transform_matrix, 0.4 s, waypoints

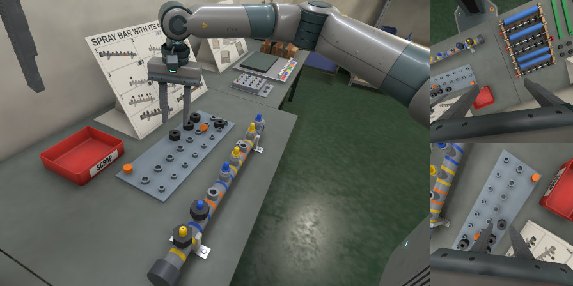R 676 -173 80, -1 1 -100, 84 55 0, 48. L 594 221 319, 0 0 -100, 0 100 0, 128. Base. Camera 243 244 470, 45 -65 -61, -77 -63 10
right matrix: -0.547 0.837 -0.006 0.676 0.837 0.547 0.007 -0.173 0.009 -0.001 -1.000 0.080; gripper: 0.048
left matrix: -1.000 0.000 -0.002 0.594 0.000 1.000 0.000 0.221 0.002 0.000 -1.000 0.319; gripper: 0.128
base: 0.000 0.000 0.000

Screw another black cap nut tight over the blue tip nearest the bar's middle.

right matrix: -0.671 0.741 0.000 0.681 0.741 0.671 0.004 -0.175 0.003 0.003 -1.000 0.062
left matrix: -1.000 0.000 -0.003 0.594 0.000 1.000 0.001 0.221 0.003 0.001 -1.000 0.319
